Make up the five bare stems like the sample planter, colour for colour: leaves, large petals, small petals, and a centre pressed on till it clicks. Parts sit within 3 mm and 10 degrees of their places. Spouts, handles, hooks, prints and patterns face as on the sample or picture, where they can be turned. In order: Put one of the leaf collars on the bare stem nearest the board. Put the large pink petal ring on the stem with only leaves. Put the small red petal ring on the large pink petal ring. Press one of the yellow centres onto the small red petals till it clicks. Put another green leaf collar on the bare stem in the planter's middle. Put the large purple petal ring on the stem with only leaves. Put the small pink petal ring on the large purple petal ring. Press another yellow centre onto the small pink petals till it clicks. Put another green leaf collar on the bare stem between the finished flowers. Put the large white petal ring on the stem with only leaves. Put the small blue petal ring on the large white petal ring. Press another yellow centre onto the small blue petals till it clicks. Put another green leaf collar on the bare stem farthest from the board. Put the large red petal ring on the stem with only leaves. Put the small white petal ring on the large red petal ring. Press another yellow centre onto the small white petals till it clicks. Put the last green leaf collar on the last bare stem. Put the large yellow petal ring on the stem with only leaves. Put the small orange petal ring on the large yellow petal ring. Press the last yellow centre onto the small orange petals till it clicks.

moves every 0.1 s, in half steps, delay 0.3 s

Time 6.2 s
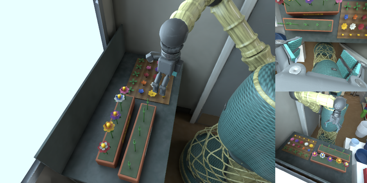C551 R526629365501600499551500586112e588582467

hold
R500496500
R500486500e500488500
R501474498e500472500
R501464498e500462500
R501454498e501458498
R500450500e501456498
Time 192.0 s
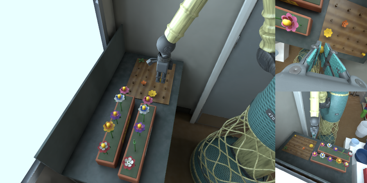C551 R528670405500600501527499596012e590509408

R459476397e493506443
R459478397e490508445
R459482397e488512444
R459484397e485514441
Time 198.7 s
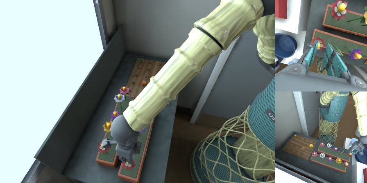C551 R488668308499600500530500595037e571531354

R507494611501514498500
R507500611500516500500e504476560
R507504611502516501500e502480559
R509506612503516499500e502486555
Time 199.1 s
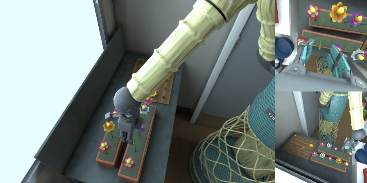C551 R490662330500600500539500592054e574524367

R509512612501518498500
R508514609500518500500
R506514609502520501500
R507514611502520501500
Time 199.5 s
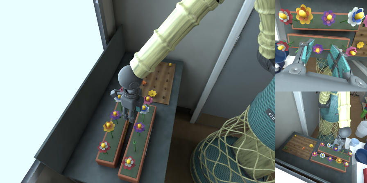C551 R492663355500600500550500587054e575520380

R508518609500520500500
R508520609500520500500
R508522609503520499500
R508520607503520499500
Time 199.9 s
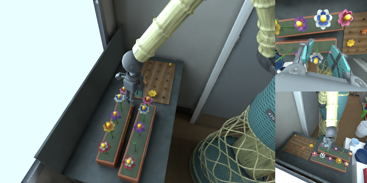C551 R494666379499600500562501578054e574519392

R508522609500520500500
R508524609500520500500
R507526611502520501500e489514557
R507524607502520501500
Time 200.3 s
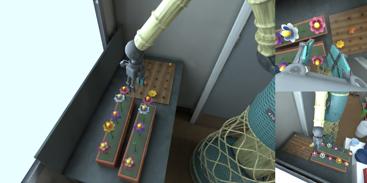C551 R495671401500600500572500569054e573520400

R507524605502520501500
R507526607502520501500
R507528607500518500500
R507530607500518500500
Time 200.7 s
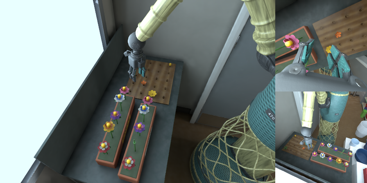C551 R497676425500600500582500557054e571523414

R508530609502518501500
R509530605502518501500
R508532603502518501500
R508534603500518500500e492536565
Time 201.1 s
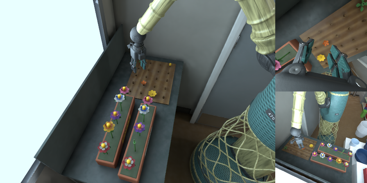C551 R499683452500600499590500543054e568530431

R507536605500516500500e494540567
R507538605502516501500e493544563
R505540598502514501500
R507540592502512501500
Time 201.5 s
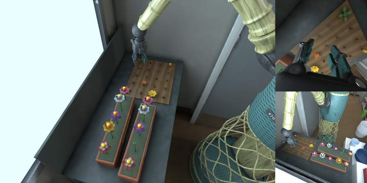C551 R501691475500600499595500530054e566538445

R507540580502512501500
R506540569500510500500
R504538554500508500500
R504538541502506501500
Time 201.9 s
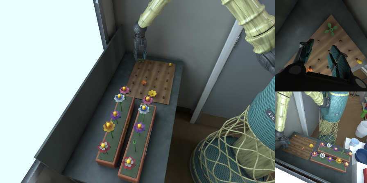C551 R502699495500600500598500521054e565546455

R502536528
R502530515501502503500
R501516504
hold
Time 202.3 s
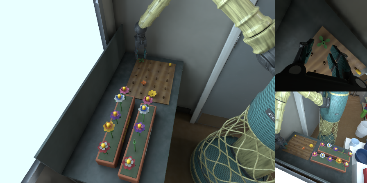C551 R503708508501600499599500515054e563555463

hold
hold
hold
R501498498
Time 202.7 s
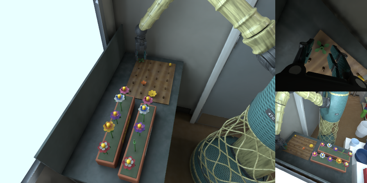C551 R503713510500600500599500514054e562559466

hold
R499496496
hold
hold
hold
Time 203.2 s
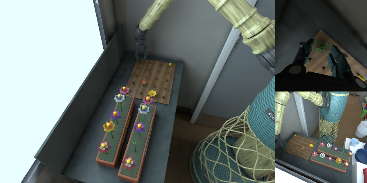C551 R503713510500600500599500514054e562559466

R504514499501500498500
R508528500
R506532500
R503528499
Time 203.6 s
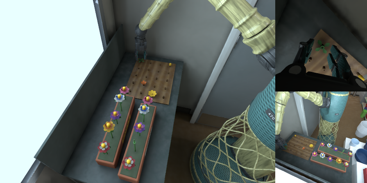C551 R503712509500600500599500514054e562558465

R503516499
hold
hold
R503498499500500500475
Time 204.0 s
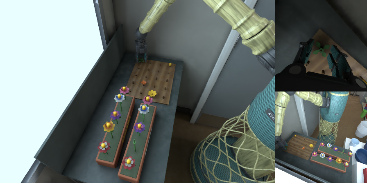C551 R504719509500600500599500514054e560563466

hold
hold
hold
hold
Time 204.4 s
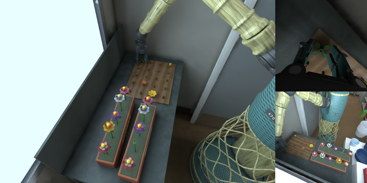C551 R504719509500600500599500514051e560563466

hold
hold
hold
R501490498
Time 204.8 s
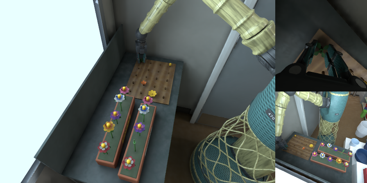C551 R504719509500600500599500514033e560563467

R501478496
R500464481
R498454460
R497446434500498500500
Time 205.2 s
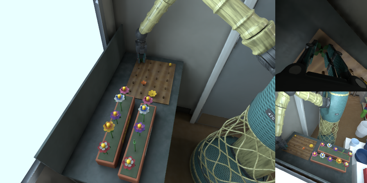C551 R504719509500600500599500514032e560563466

R497444415500496500500
R496444405501494498500e505446443
R496446398501494498500
R494450398500496500500
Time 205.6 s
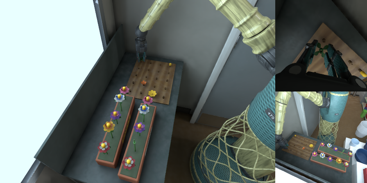C551 R503709499500600500599500515032e562550456

R495456402498496499500
R495458402498494499500
R494458398498494499500
R495456394500494500500
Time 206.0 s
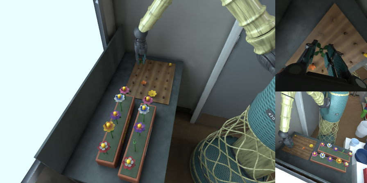C551 R502698480500600501598500518032e563541445

R495458394500492500500
R494460398498492499500
R496462398498494499500
R495462396498494499500e518472436
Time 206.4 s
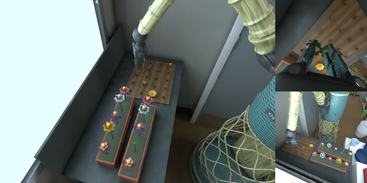C551 R501688455500600501597500523032e565530425

R495462394500492500500e519474439
R495464394500492500500
R495466394498494499500
R495468394498494499500
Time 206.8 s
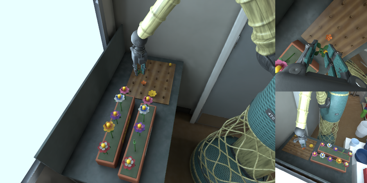C551 R500681435500600500596500528032e568525413

R495468396498492499500
R495468394498492499500
R493470393500494500500
R493472393500494500500
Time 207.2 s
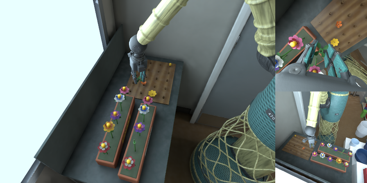C551 R498673412500600500594500533032e572520398

R493474393498494499500
R496476392498492499500
R495478394500492500500e516500448
R494478391500494500500e516502448
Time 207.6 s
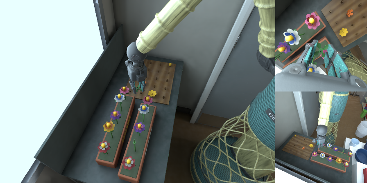C551 R497667388500600501593499538032e577518382

R494482391498494499500e515506446
R494486391497494501500e511510445
R495490394497496501500e508512446
R497494403500496500500e505514451
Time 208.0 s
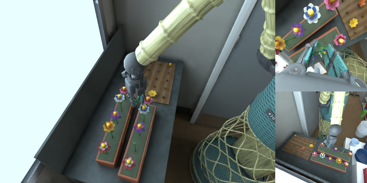C551 R496662364501600501590499543032e580518369

R496500413500496500500e501518456
R496508425e499518462
R498514441498498499500e488516484
R498518453e480514502
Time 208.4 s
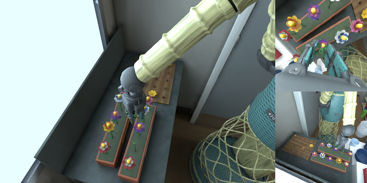C551 R494659341501600501589499546032e583521357

R497524468497498501500e480514502
R498524479e485514495
R499520489e489510495
Re495506496
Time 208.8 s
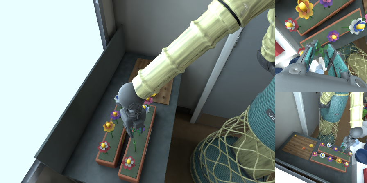C551 R494662327501600501588499548032e581524352

R500504500
hold
hold
hold
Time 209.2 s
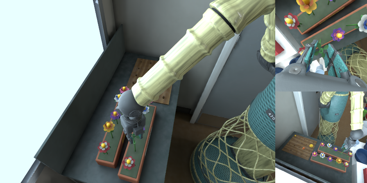C551 R493666324500600500588500548032e578527351

hold
R502500501
hold
R502500501
hold
R500500500
hold
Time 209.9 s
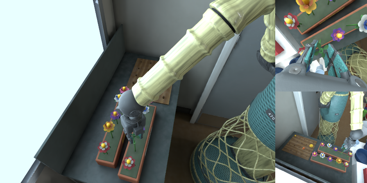C551 R493667325500600500588500548032e578527351

R501502498
R500504494
R500506492
R501508490500498500500
R500510492
R501512496
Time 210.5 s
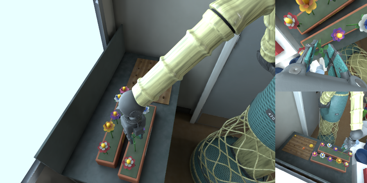C551 R493667324500600500588500548032e578527350

R501516498
R501520498
R500516500
R500508500
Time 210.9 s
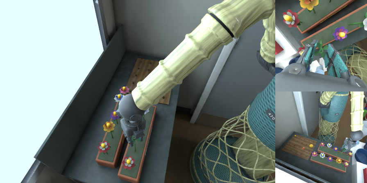C551 R493670323500600500587500549032e577529349

hold
hold
hold
R500508500
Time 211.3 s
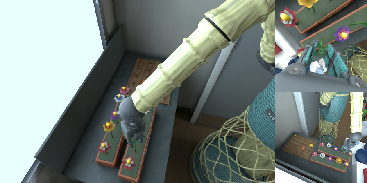C551 R493673322500600500587500549033e576530348

R500516500
R500524500
R500526500
R500522500
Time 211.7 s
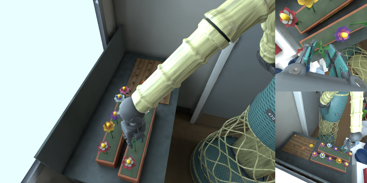C551 R493673322500600500587500549038e575531348

R500516500500500500509
hold
R500500500500500500514
hold
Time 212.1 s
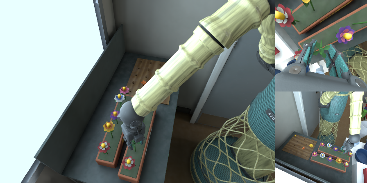C551 R493679322500600500587500549040e572534347

hold
hold
hold
R503500499
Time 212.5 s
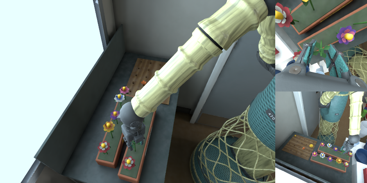C551 R493680322501600500587500549040e572534347

hold
R500500500
hold
hold
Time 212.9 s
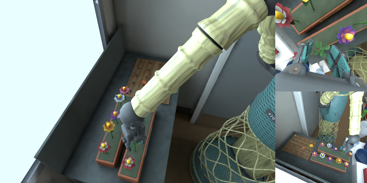C551 R494680322501600500587500549054e572534347

hold
R502486501
R503470505
R507456519
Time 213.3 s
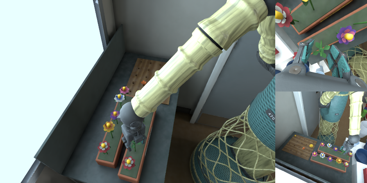C551 R493680322501600500587500549054e572534347

R511450539500500500511
R516452564500498500500
R523460582e523456560
R527468596503496499500e519458567
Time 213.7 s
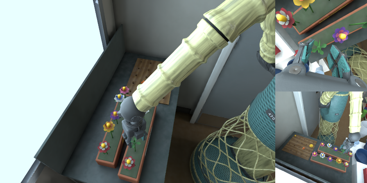C551 R495671327500600500587500549057e577528351

R527476603e518462569
R527484601500496500500e515468565
R529492603500496500500e513472565
R528498605501494498500
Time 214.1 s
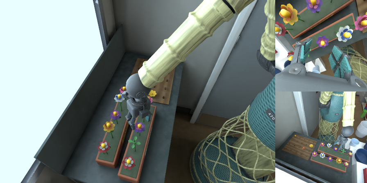C551 R500664347500600500586500551065e581519365

R527504603503494499500
R527510603502496501500
R527514601502496501500
R527522601503494499500
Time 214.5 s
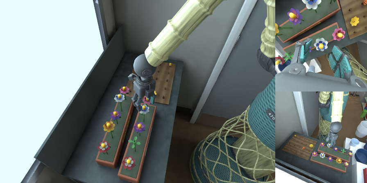C551 R506663367500600499584500554065e583514377

R527530601
R526540598500496500500
R524546591500494500500
R522556584502494501500e471524560
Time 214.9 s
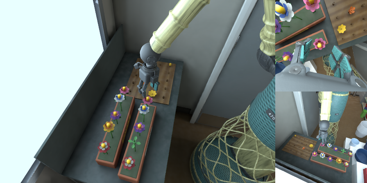C551 R512667389500600500582500557065e584512391

R520564577502496501500
R517574566502496501500
R514582555
R510590541502496501500
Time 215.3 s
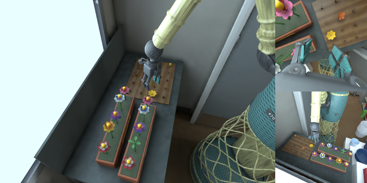C551 R518680411500600499579500561065e577517410

R508592530
R505584518500498500500
R501570509500498500500
R501548503502498501500
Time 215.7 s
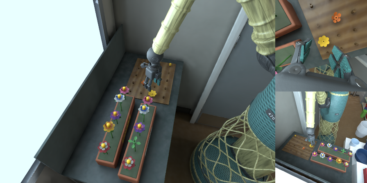C551 R520697420500600500578500563065e568526416

R501528498
R501510496
hold
hold
